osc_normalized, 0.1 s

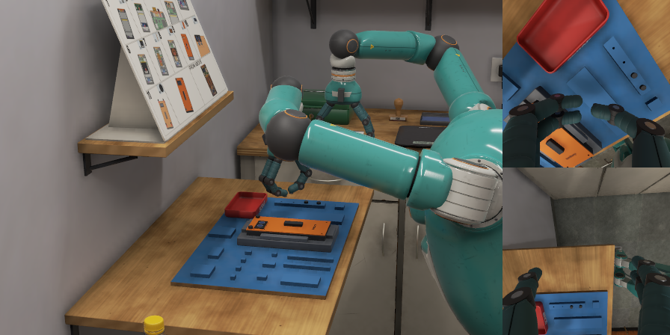R 378 -335 1031, 1 -1 -100, -100 0 -1, 126, tips 0 -75 146, 12 74 147, -12 74 147. L 465 -65 966, 0 4 -100, -69 -72 -3, 11, tips 0 15 129, 12 -13 130, -12 -13 130. Base. Camera 89 1681 1602, 24 -92 -30, -97 -25 -2

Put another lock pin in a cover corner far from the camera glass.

[0.000, 0.000, 0.000, 0.000, 0.000, 0.000, -1.00, 0.000, 0.000, 0.000, 0.000, 0.000, 0.000, 0.000, 0.000, 0.000, -0.042, -0.105, -0.023, 0.009, -0.011, 0.242, 0.82, 0.000, 0.000, 0.000, 0.000, 0.000, 0.000, 0.000, 0.000, 0.000, 0.000, 0.000, 0.000]
